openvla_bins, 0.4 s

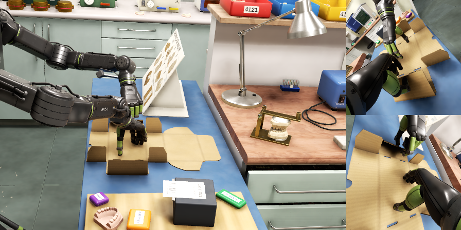R -159 109 1518, -7 90 43, 44 -35 82, 79, tips 14 1 125, 21 97 125, 4 93 124, -13 98 122, -28 98 105. L -174 27 1643, -4 94 32, -31 -32 90, 14, tips 18 -28 106, 17 -70 108, 6 -43 74, -10 -40 66, -22 -39 60. Base. Camera 778, 8 -90 -43

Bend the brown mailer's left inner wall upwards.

128 128 128 128 128 128 224 128 128 128 128 128 128 128 128 128 128 128 128 128 128 128 130 142 103 128 128 128 47 127 130 129 128 128 128 128 128 128 128 128 128 128 128 128 128 128 128
